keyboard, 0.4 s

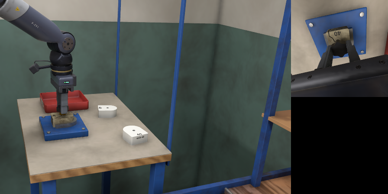R -254 418 1043, 0 100 0, -49 0 87, 34. Camera 1296, 2 33 94, 100 -7 0

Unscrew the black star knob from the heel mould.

> d1 q50 x34
